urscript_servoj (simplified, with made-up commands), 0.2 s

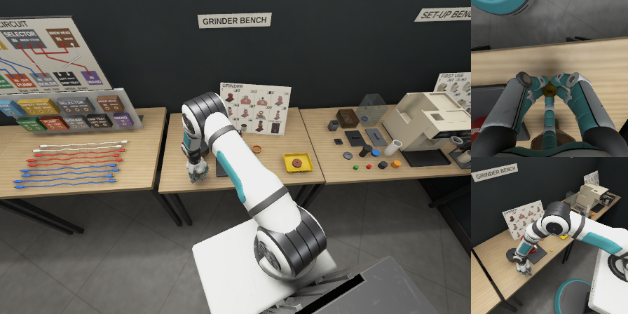R joints -11 67 87 0 25 0, 602 107 37, 0 0 -100, 98 19 0, 20, tips 0 -17 147, 17 -5 146, 11 15 146, -10 14 146, -17 -6 146. Torso joints 831. Base. Camera 11 158 1006, 52 -24 -82, -41 -91 0
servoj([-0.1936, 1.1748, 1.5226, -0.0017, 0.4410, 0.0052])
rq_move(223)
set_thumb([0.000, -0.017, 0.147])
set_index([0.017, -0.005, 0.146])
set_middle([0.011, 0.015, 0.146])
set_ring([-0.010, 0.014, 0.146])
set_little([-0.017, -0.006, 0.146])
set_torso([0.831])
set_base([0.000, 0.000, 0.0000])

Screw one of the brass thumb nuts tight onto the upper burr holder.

servoj([-0.1885, 1.0484, 1.6005, -0.0030, 0.4906, -0.1645])
rq_move(247)
set_thumb([0.000, -0.006, 0.141])
set_index([0.003, -0.001, 0.138])
set_middle([0.002, 0.002, 0.139])
set_ring([-0.002, 0.003, 0.138])
set_little([-0.003, -0.001, 0.138])
set_base([0.000, 0.000, -0.0001])
